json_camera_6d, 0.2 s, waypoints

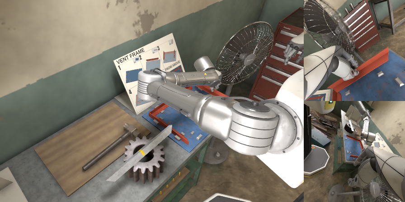R 668 -187 1048, 0 74 68, -97 15 -17, 31, tips 13 18 134, 16 83 136, 7 47 80, -11 44 71. L 337 -67 1211, 4 70 72, -71 52 -47, 0, tips 17 -43 134, 26 -57 135, 7 -57 135, -11 -46 60. Base. Camera 834, 0 -73 -68
{"right": {"position": [0.668, -0.187, 1.048], "rotation": [0.229, 0.660, -0.716, -0.973, 0.152, -0.171], "gripper": 0.031, "thumb": [0.013, 0.018, 0.134], "index": [0.016, 0.083, 0.136], "middle": [0.007, 0.047, 0.080], "ring": [-0.011, 0.044, 0.071]}, "left": {"position": [0.337, -0.067, 1.211], "rotation": [0.704, 0.490, -0.514, -0.709, 0.522, -0.474], "gripper": 0.000, "thumb": [0.017, -0.043, 0.134], "index": [0.026, -0.057, 0.135], "middle": [0.007, -0.057, 0.135], "ring": [-0.011, -0.046, 0.060]}, "base": [0.000, 0.000, 0.000]}

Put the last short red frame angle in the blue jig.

{"right": {"position": [0.667, -0.187, 1.047], "rotation": [0.229, 0.660, -0.716, -0.973, 0.153, -0.171], "gripper": 0.032, "thumb": [0.013, 0.017, 0.135], "index": [0.016, 0.083, 0.136], "middle": [0.007, 0.047, 0.080], "ring": [-0.011, 0.044, 0.071]}, "left": {"position": [0.336, -0.068, 1.210], "rotation": [0.706, 0.487, -0.515, -0.707, 0.528, -0.470], "gripper": 0.000, "thumb": [0.019, -0.063, 0.125], "index": [0.023, -0.047, 0.131], "middle": [0.006, -0.047, 0.130], "ring": [-0.011, -0.046, 0.060]}, "base": [0.000, 0.000, 0.000]}
